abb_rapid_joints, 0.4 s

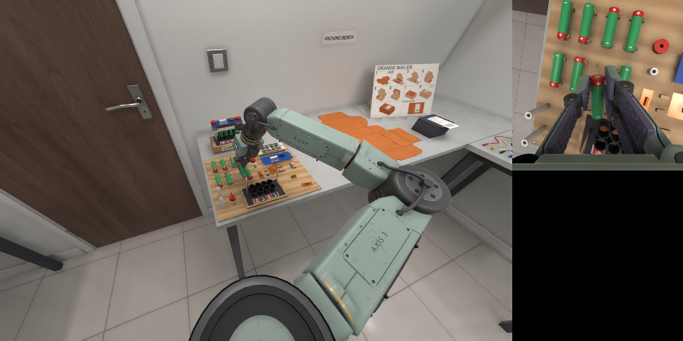R joints 54 96 -78 114 -82 76 26, 721 105 84, 23 32 -92, 59 -80 -13, 17. Torso joints 590. Base. Head 4 44. Camera 238 6 517, 72 5 -70, 7 -100 0
MoveAbsJ [53.8,96.2,-77.6,113.6,-81.9,75.8,26.2], vmax, fine, tool0;
g_MoveTo 17.3;
Set_torso [589.8];
Set_base [0.0,0.0,0.0];
Set_head [4.3,44.1];

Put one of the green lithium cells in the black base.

MoveAbsJ [70.0,80.1,-71.8,124.9,-82.3,63.7,7.1], vmax, fine, tool0;
g_MoveTo 9.6;
Set_base [0.0,0.1,0.0];
Set_head [4.1,44.1];
